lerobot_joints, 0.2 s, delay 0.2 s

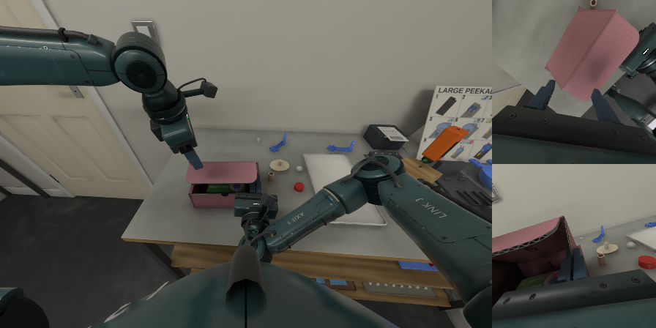R joints 73 12 -121 116 -22 -115 117, 450 -29 108, 100 -4 1, -4 -100 -6, 2. L joints 124 42 -109 117 103 -73 3, 429 128 227, 24 -9 -97, -91 -37 -19, 70. Torso joints 331. Base. Head 0 43. Camera 112 0 484, 73 0 -68, 0 -100 0
{"right_j1.pos": 72.9, "right_j2.pos": 12.3, "right_j3.pos": -120.9, "right_j4.pos": 115.7, "right_j5.pos": -22.1, "right_j6.pos": -115.0, "right_j7.pos": 116.8, "right_grip.pos": 2, "left_j1.pos": 123.9, "left_j2.pos": 41.5, "left_j3.pos": -109.4, "left_j4.pos": 116.7, "left_j5.pos": 102.7, "left_j6.pos": -73.3, "left_j7.pos": 2.6, "left_grip.pos": 63, "t1.pos": 330.7, "forward.pos": 0.0, "left.pos": 0.0, "turn_left.pos": 0.0, "pan.pos": 0.0, "tilt.pos": 43.1}

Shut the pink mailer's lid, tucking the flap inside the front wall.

{"right_j1.pos": 72.8, "right_j2.pos": 12.4, "right_j3.pos": -120.6, "right_j4.pos": 115.8, "right_j5.pos": -21.5, "right_j6.pos": -114.7, "right_j7.pos": 116.8, "right_grip.pos": 0, "left_j1.pos": 120.1, "left_j2.pos": 27.2, "left_j3.pos": -106.9, "left_j4.pos": 102.7, "left_j5.pos": 110.4, "left_j6.pos": -78.7, "left_j7.pos": -14.0, "left_grip.pos": 63, "t1.pos": 330.4, "forward.pos": 0.0, "left.pos": 0.0, "turn_left.pos": 0.0, "pan.pos": 0.1, "tilt.pos": 43.0}
